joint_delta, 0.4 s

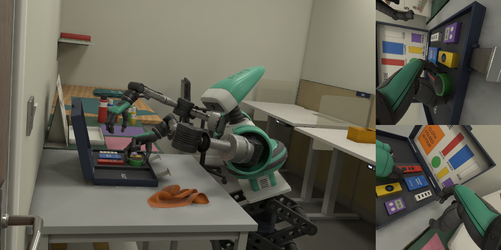R joints 124 37 -79 80 97 -70 -2, 673 -83 117, 0 2 -100, 68 74 1, 50, tips 15 14 124, 24 79 125, 6 79 125, -10 40 66, -22 39 60. L joints 128 34 -95 121 53 -98 53, 564 97 37, 19 54 -82, -95 32 -1, 54, tips 16 -10 124, 22 -80 125, 7 -78 125, -10 -43 56, -22 -41 51. Torso joints 57. Base. Camera 455 1794 541, -5 -98 -19, -99 3 12

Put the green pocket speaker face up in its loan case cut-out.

R494338497315530513389501t500500501i500500500m500500500r501500500l501500500 L501498501497505499497514t500504500i502489501m500492500r500501504l501502504 T499 B500500500
